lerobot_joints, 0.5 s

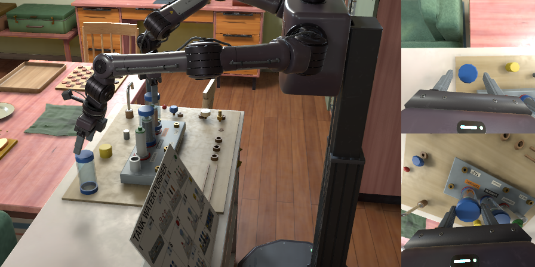R joints 110 1 -130 64 -62 34 -54, 592 -39 196, 0 0 -100, -50 87 0, 57. L joints 96 32 -113 51 -56 10 -70, 725 305 184, 37 -4 -93, -10 -99 1, 72. Torso joints 838. Base. Camera 179 1505 922, 13 -86 -49, -99 -15 0
{"right_j1.pos": 109.9, "right_j2.pos": 0.6, "right_j3.pos": -129.5, "right_j4.pos": 64.1, "right_j5.pos": -61.7, "right_j6.pos": 34.1, "right_j7.pos": -54.5, "right_grip.pos": 52, "left_j1.pos": 96.4, "left_j2.pos": 31.7, "left_j3.pos": -112.9, "left_j4.pos": 51.3, "left_j5.pos": -56.0, "left_j6.pos": 10.1, "left_j7.pos": -70.4, "left_grip.pos": 66, "t1.pos": 838.0, "forward.pos": 0.0, "left.pos": 0.0, "turn_left.pos": 0.0}

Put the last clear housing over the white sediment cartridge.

{"right_j1.pos": 108.0, "right_j2.pos": 1.1, "right_j3.pos": -127.2, "right_j4.pos": 63.4, "right_j5.pos": -63.9, "right_j6.pos": 31.1, "right_j7.pos": -55.9, "right_grip.pos": 48, "left_j1.pos": 92.7, "left_j2.pos": 31.1, "left_j3.pos": -112.9, "left_j4.pos": 50.3, "left_j5.pos": -52.4, "left_j6.pos": 8.5, "left_j7.pos": -69.8, "left_grip.pos": 66, "t1.pos": 837.3, "forward.pos": 0.0, "left.pos": 0.0, "turn_left.pos": 0.0}
